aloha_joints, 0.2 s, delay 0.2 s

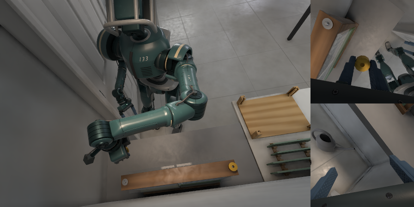R joints -27 18 -18 122 -145 51 -90, 292 -73 46, 42 60 -68, 83 5 56, 110. L joints 116 32 -94 72 -72 106 5, 523 196 478, 0 0 -100, -61 -80 0, 29. Torso joints 485. Base. Camera 539 447 1076, -36 -35 -87, -47 87 -16
[2.022, 0.550, -1.641, 1.256, -1.254, 1.848, 0.084, 0.26, -0.479, 0.315, -0.315, 2.124, -2.525, 0.884, -1.577, 1.00, 0.485, 0.000, 0.000, 0.000]

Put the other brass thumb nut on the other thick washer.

[1.966, 0.470, -1.668, 0.979, -1.325, 1.836, -0.119, 0.14, -0.482, 0.315, -0.315, 2.126, -2.526, 0.882, -1.578, 1.00, 0.485, 0.000, 0.000, 0.000]
